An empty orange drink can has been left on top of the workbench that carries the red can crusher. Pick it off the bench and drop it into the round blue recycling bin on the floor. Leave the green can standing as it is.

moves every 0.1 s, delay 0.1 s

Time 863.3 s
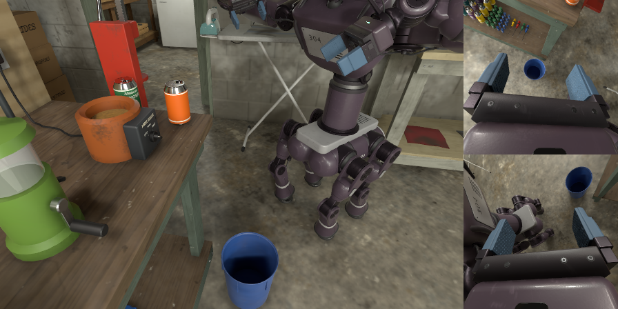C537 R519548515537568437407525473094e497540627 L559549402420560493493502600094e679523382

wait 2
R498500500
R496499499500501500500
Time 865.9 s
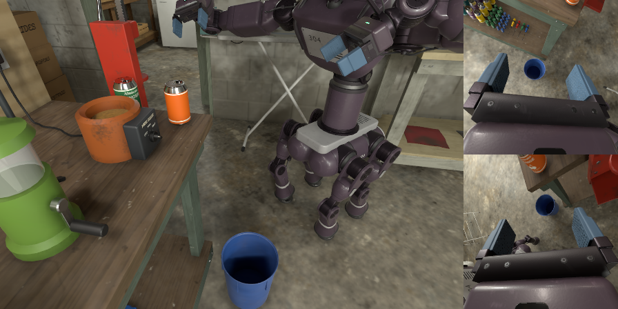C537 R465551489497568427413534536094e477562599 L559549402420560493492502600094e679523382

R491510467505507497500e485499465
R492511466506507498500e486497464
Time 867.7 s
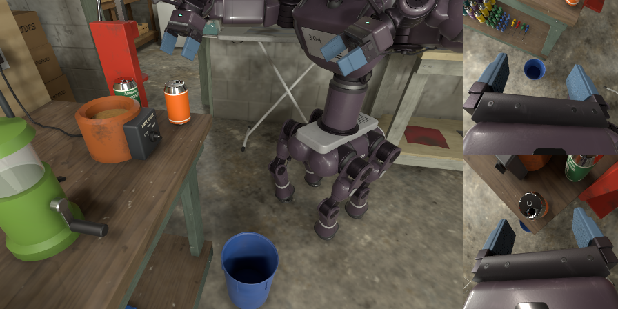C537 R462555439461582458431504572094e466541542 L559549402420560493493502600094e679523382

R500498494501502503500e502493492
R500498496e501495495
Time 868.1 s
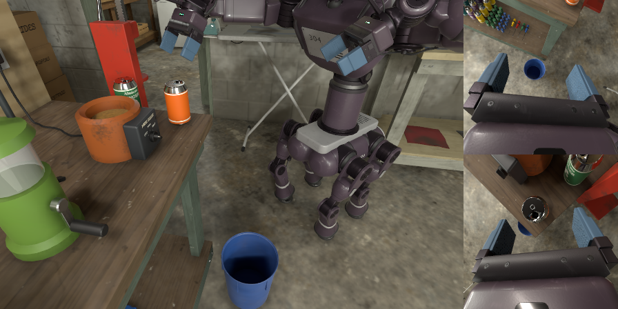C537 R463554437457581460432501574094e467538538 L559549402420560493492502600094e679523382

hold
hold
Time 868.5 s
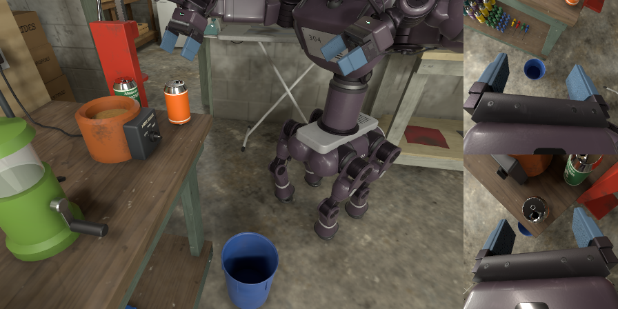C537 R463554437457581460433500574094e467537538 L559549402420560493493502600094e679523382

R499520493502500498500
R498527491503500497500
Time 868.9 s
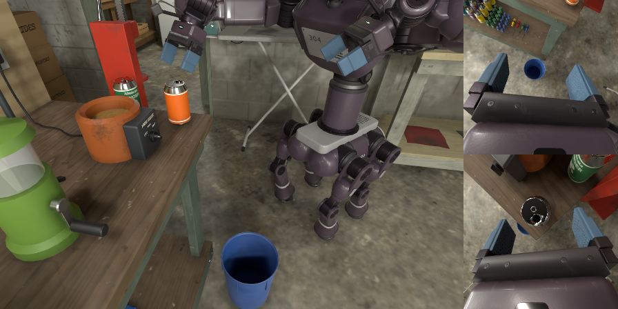C537 R462563434459583463433500574094e467541535 L559549402420560493493502600094e679523382

R497534488502500497500
R496529490
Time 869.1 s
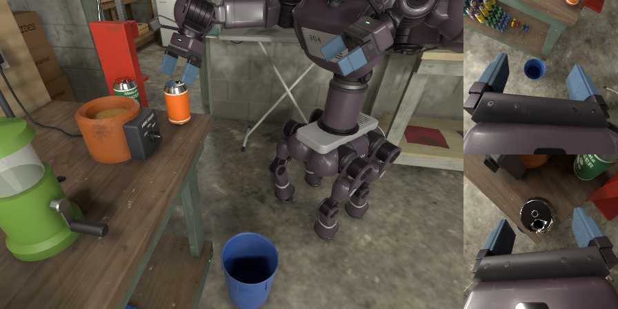C537 R462571431461585465433500574094e468545533 L559549402420560493493502600094e679523382

R496523493
R497518494501500500500
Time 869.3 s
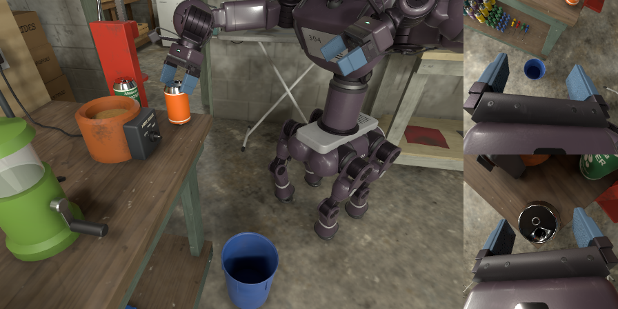C537 R461577429462586465433500574094e468548531 L559549402420560493493502600094e679523382

R497512496
R498507498
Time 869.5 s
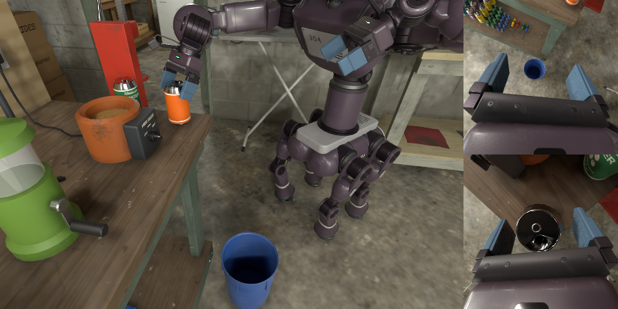C537 R460580428462586466433500574094e469550530 L559549402420560493492502600094e679523382

R500504500
hold
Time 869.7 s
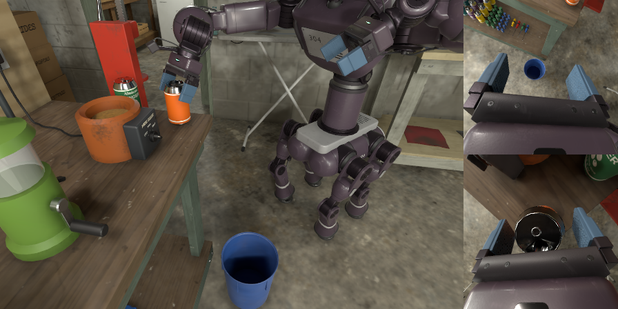C537 R460581428462586466433500574094e469551529 L559549402420560493493502600094e679523382

hold
hold
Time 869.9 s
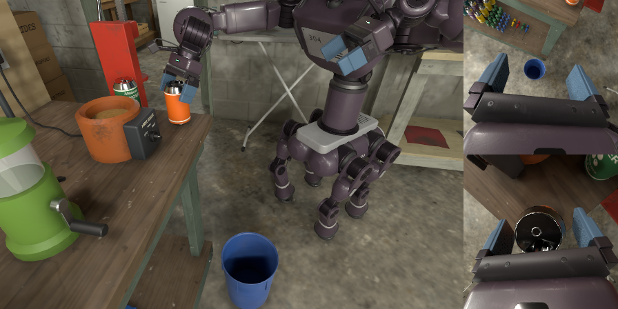C537 R460581428462586466433500574094e469551529 L559549402420560493493502600094e679523382

R500500500500500500465
hold
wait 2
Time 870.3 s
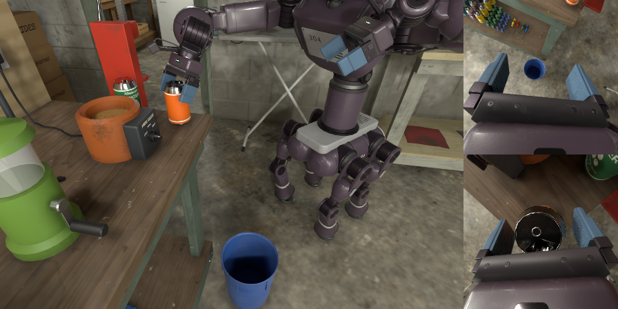C537 R460581427462586466433500574089e469551529 L559549402420560493492502600094e679523382

hold
hold
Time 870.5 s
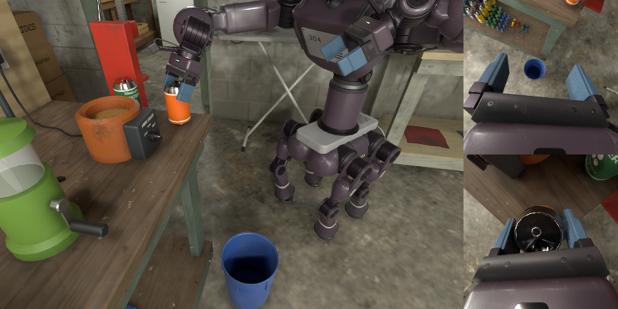C537 R460581427462586466433500574065e469551529 L559549402420560493493502600094e679523382

R500499500
R500494500
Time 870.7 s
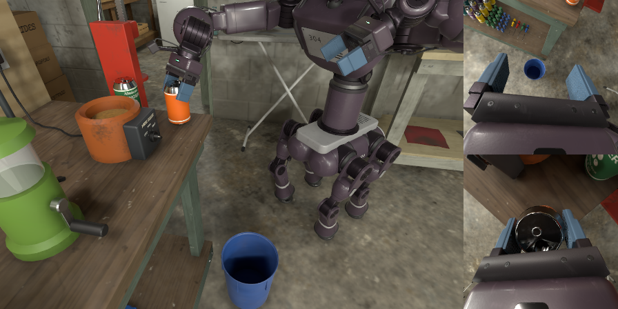C537 R460581427462586466433500574064e469551529 L559549402420560493493502600094e679523382

R501487499500500500494
R505477498
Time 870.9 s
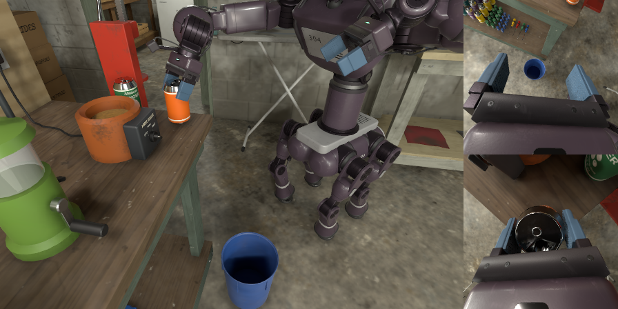C537 R460580427462586466433500574064e469550529 L559549402420560493493502600094e679523382

R509472497
R511476496
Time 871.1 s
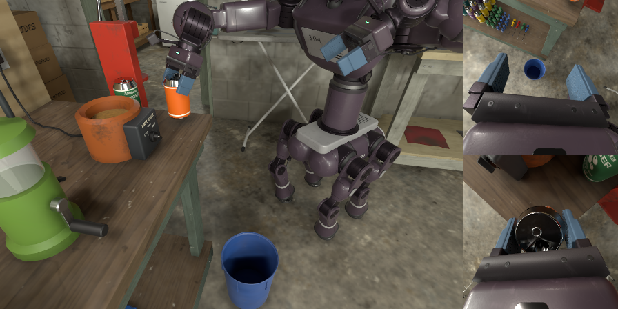C537 R461575427462586465433500574064e469548528 L559549402420560493493502600094e679523382

R510486496
R506495497
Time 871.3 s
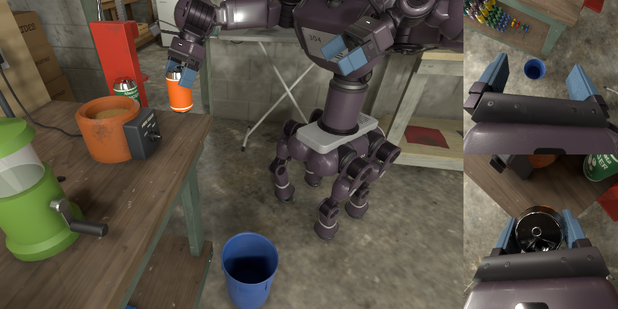C537 R464570426462586466433500574064e469546527 L559549402420559493493502600094e679523382

hold
hold
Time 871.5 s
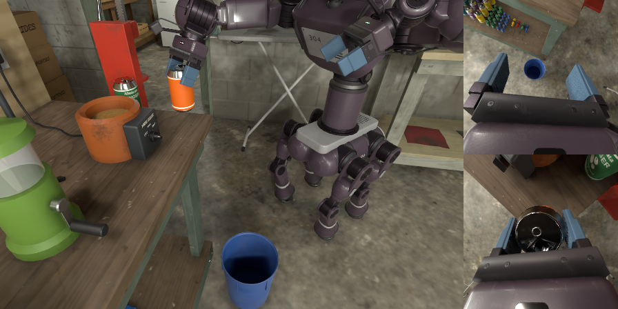C537 R465570426462586466433500574064e470545526 L559549402420560493493502600094e679523382

hold
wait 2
R504500498500499500500
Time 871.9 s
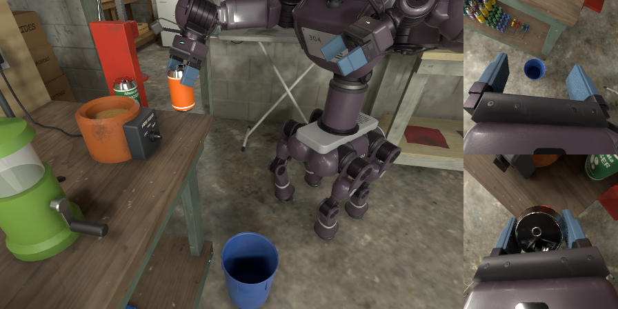C537 R465569426462586466433500574064e470545526 L559549402420560493493502600094e679523382

R511500496
R522500491500498500500e503497491
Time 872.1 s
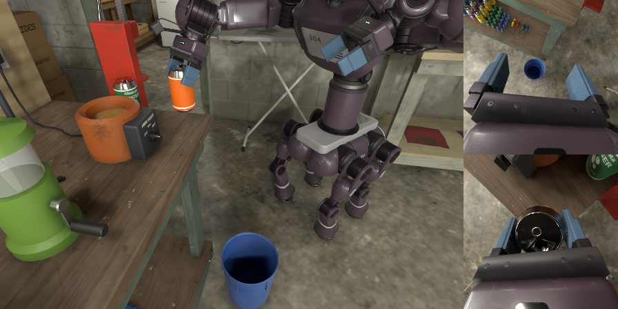C537 R466569425462586465432500573064e470545526 L559549402420560493493502600094e679523382

R531501487500497500500
R540503483500496500500
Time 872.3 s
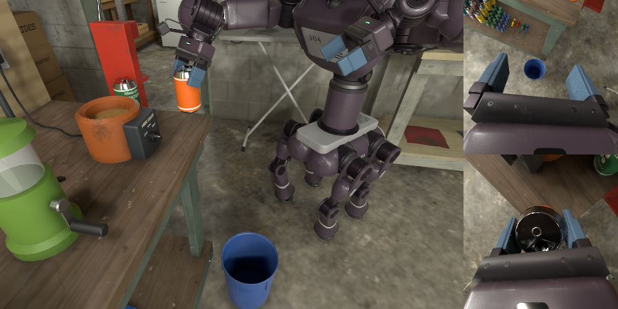C537 R471570423463586465431500572064e470545524 L559549402420560493493502600094e679523382

R547507481500495500500
R550512480500494500500
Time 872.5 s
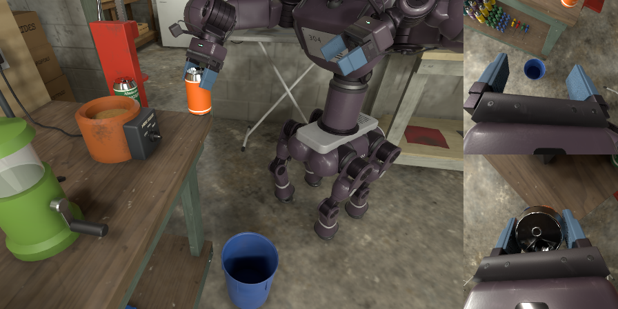C537 R480570420464586463429500570064e472544520 L559549402420560493493502600094e679523382

R550517480500493499500
R546524481500493499500
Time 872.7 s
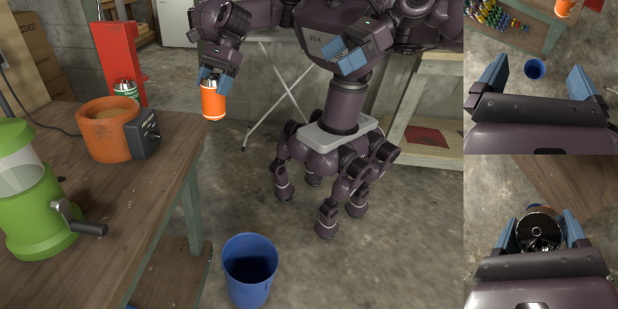C537 R490573416466586462426500567064e474546515 L559549402420560493493502600094e679523382

R542531483500493500500
R536540486500493500500
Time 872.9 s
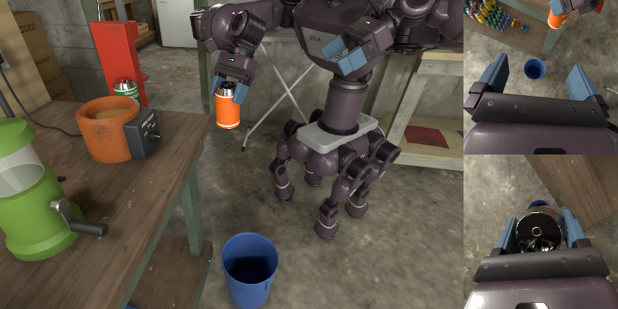C537 R500579412468586460422500563064e477549509 L559549402420560493492502600094e679523382

R530545488500492500500
R522550490500492500500
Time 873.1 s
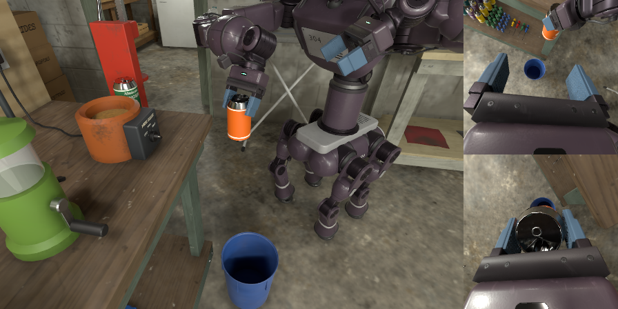C537 R507587409470586459419500559064e480553505 L559549402420560493492502600094e679523382

R517552493500492500500e508525495
R513554495500492500500
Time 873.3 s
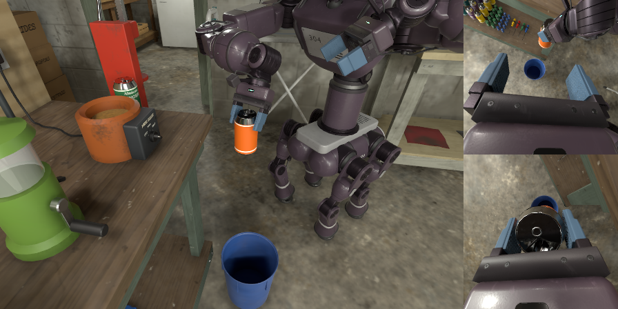C537 R512598407472586457416500554064e482559503 L559549402420560493492502600094e679523382

R510554496500492500500
R508555497500492499500
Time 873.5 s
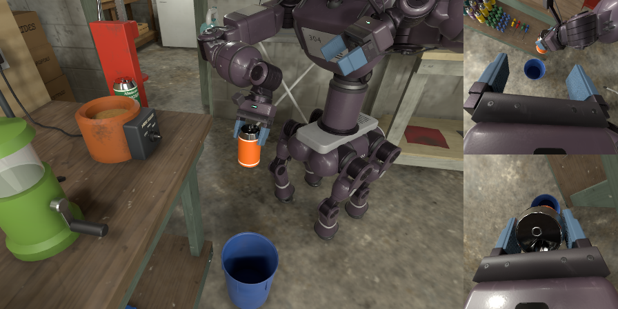C537 R514609406475586456413500549064e484564503 L559549402420560493492502600094e679523382

R505555497500492499500
R505556498500492500500
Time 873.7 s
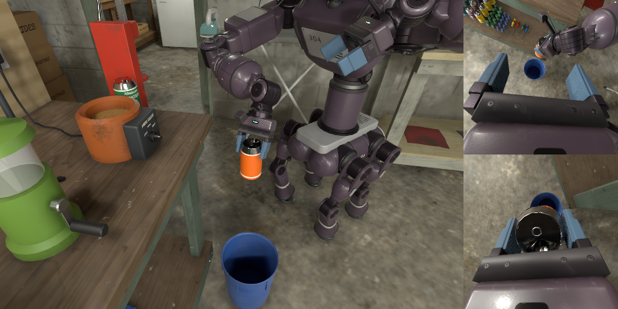C537 R516621406478586455410500544064e486571503 L559549402420560493492502600094e679523382

R504556499500493500500e511525501
R503556500500493500500
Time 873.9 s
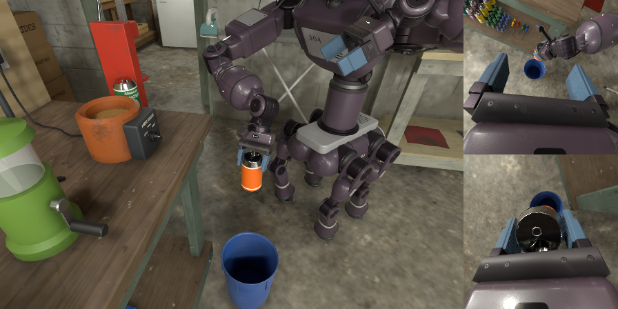C537 R517633405481587454408500538064e488577503 L559549402420560493492502600094e679523382

R502555499500494500500
R502556500500494500500
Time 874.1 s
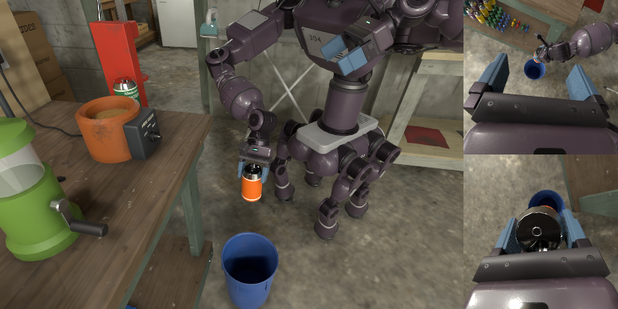C537 R517644405483587453406500534064e490582504 L559549402420560493493502600094e679523382

R501555500500495500500
R501555500500496500500
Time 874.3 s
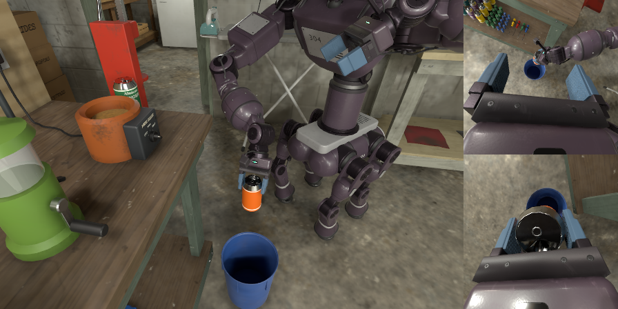C537 R518656405485587452405500530064e494588504 L559549402420560493493502600094e679523382

R500555500500497500500e522524495
R500556500e525523493
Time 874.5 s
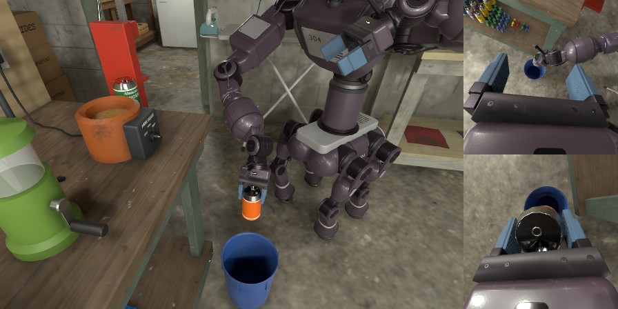C537 R518668405487587452404500527064e498593503 L559549402420560493492502600094e679523382

R500555501e529524492
R501551501e532523492
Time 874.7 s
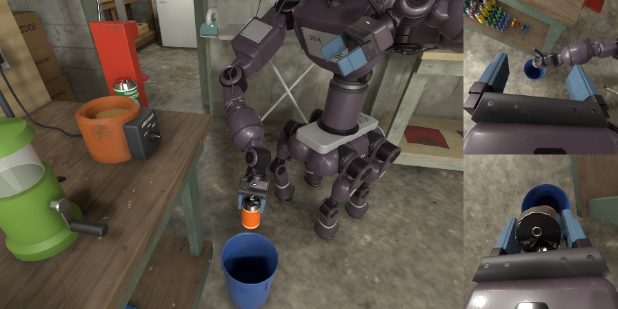C537 R518680405487587452403500526064e503598502 L559549402420560493492502600094e679523382

R500545500e533519490
R499537500
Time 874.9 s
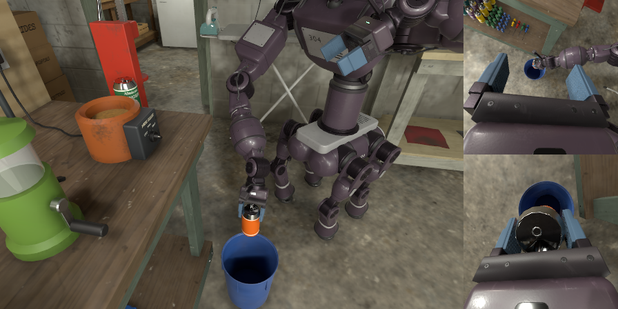C537 R518690405487587452403500526064e510603500 L559549402420560493492502600094e679523382

R499529500
R500519501
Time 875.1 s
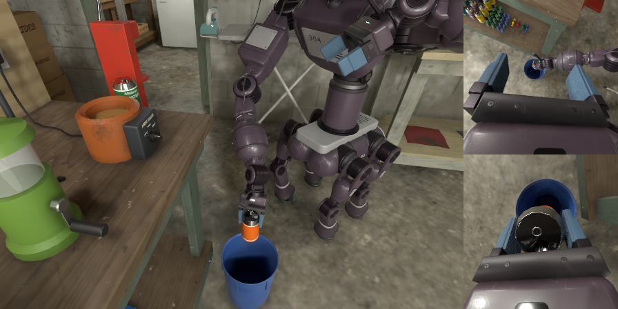C537 R518697405487587452403500526064e517607498 L559549402420560493492502600094e679523382

R500511500
R500506500
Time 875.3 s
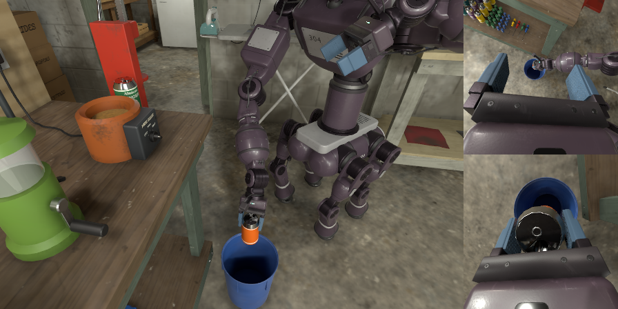C537 R518701405487587452403500526064e521608497 L559549402420560493492502600094e679523382

hold
hold
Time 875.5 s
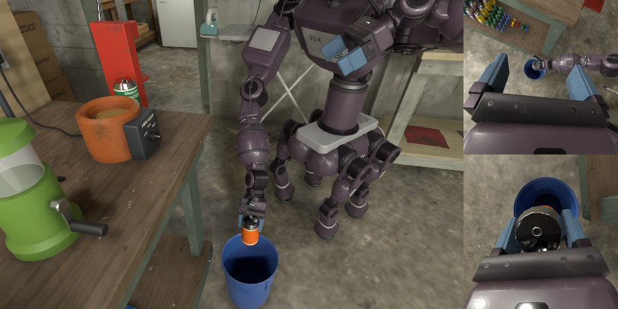C537 R518702405487587452403500526064e523609496 L559549402420560493493502600094e679523382

hold
R501504501e499505501 L499504499e499504499
R504514503501500499500e495517504 L496517497501500498500e494510496
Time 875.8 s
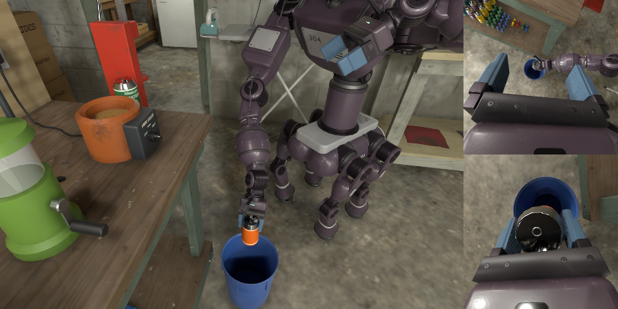C537 R518702405487587452403500526064e524609496 L559549402420560493493502600094e679523382

R506526504501500498500e488531507 L491537494504500495500e486519491
R504532503501500498500e486539508 L487556492505500492500e479524487
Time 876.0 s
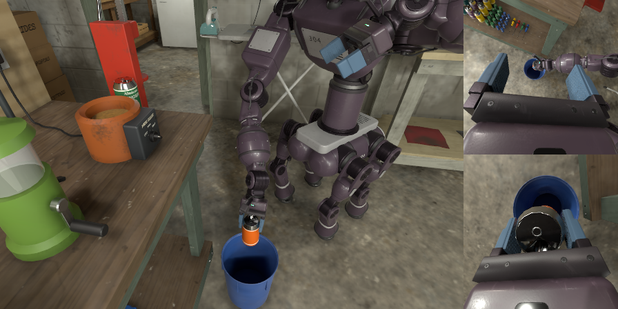C537 R519704406487587452404500526064e523612497 L559552402421560493492501600094e678525381

R500530500e487540507 L487562492506500491500e477526486
R499523498e488537507 L491558494505500492500e479525487
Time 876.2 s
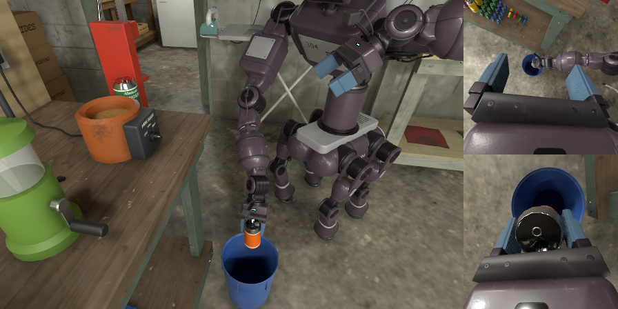C537 R521712407489588454404502526064e521620498 L556564400424565496492497600094e674530378

R499518498499500501500e487535508 L493550495505500493500e483525489
R497517499e488535509 L494545496504500493500e485525490
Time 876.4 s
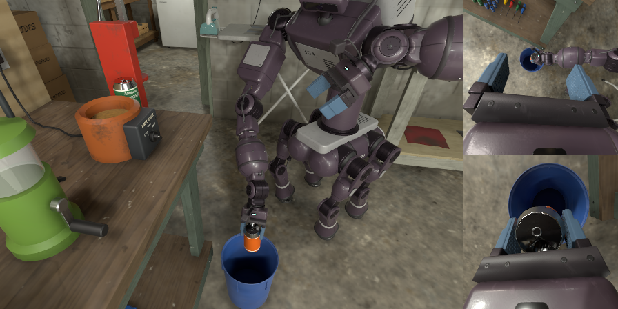C537 R521717406489588453404502526064e518628500 L554576399428570499492494599094e670535375

R495514497499500501500e490534509 L496540497504500494500e487524491
R494508496499500502500e490533510 L498530499503500496500e491523494
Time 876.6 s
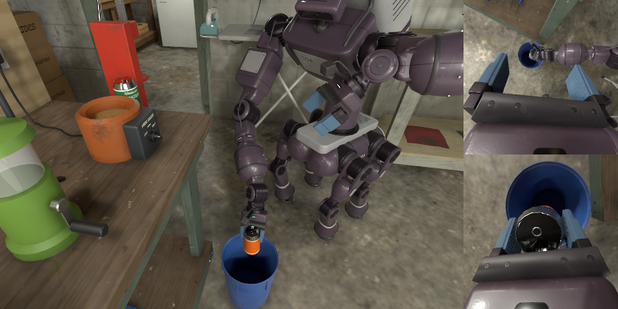C537 R520721406489588453404502526064e516635502 L553586398432573501492491599094e666540373

R494501496499500502500e495522508 L499515499e496515497
R496497498e500508504
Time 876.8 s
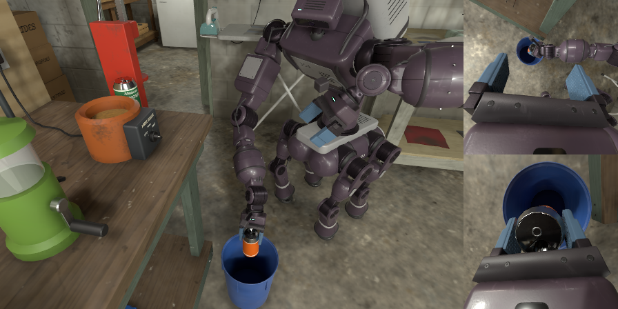C537 R519723405488587453404501526064e514642503 L552593397435576503491489599094e664545372

hold
hold
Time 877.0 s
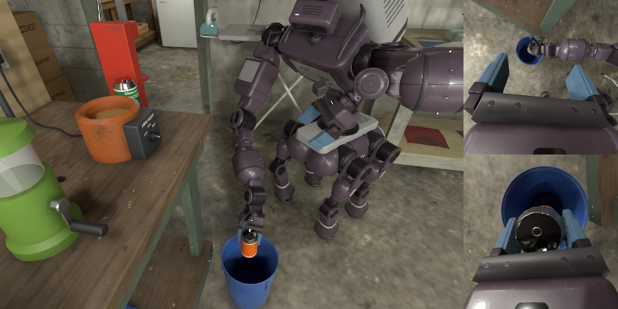C537 R517721405487587452404500526064e513644505 L552594397435576503491489599094e664547372

hold
R501502500500500500530
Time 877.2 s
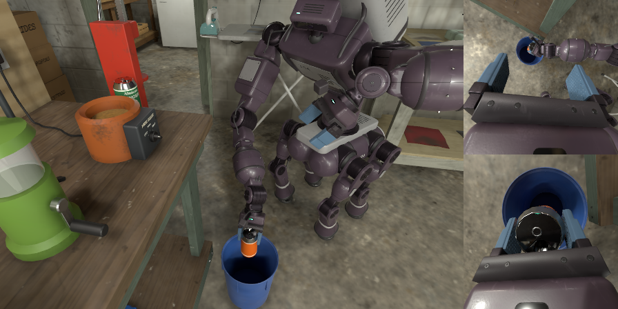C537 R518722405487587452403500526064e513644505 L552594397435576503491489599094e664546372

hold
hold
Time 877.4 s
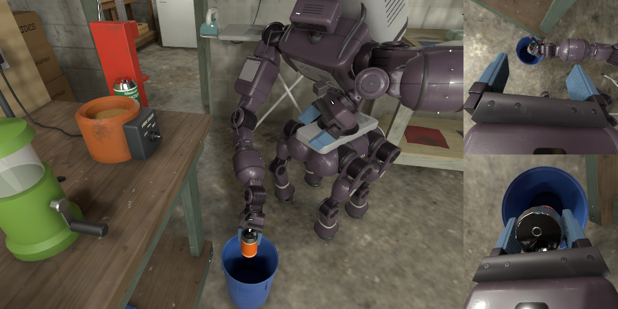C537 R518722405487587452404500526064e514644504 L552594397435576503491489599094e664546372

hold
R500500501
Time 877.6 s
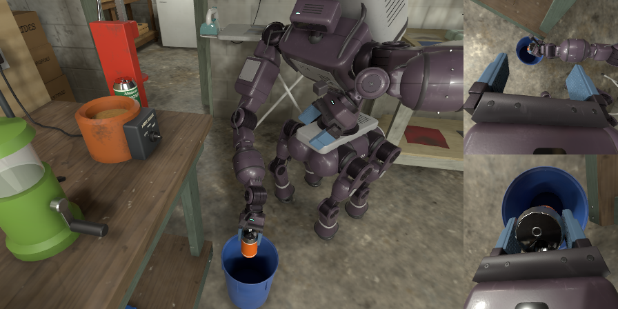C537 R518722405487587452403500526069e514644504 L552594397435576503491489599094e664546372

hold
hold
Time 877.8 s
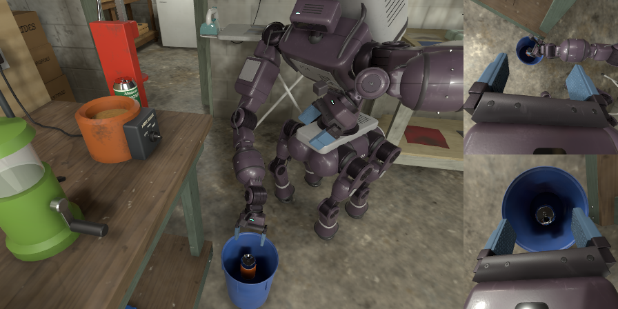C537 R518722405487587452403500526094e514644504 L552594397435576503491489599094e664546372

R500497501
R501492503
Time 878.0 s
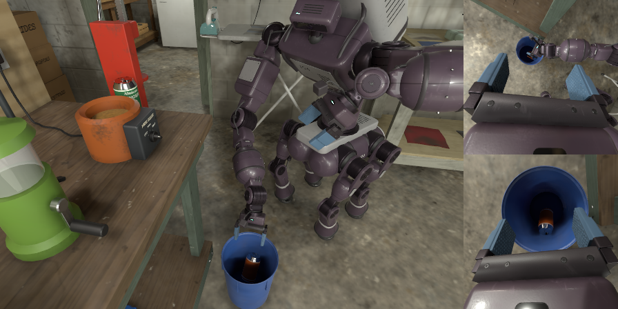C537 R518722405487587452403500526094e514644505 L552594397435576503491489599094e664546372

R502485506
R503478509
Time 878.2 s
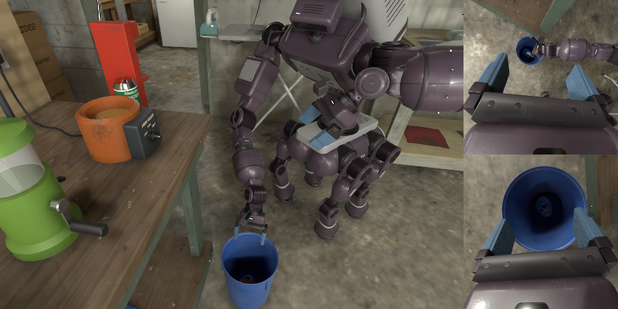C537 R518720405487587452404500526094e512644506 L552594397435576503491489599094e664546372

R504469512
R504462515
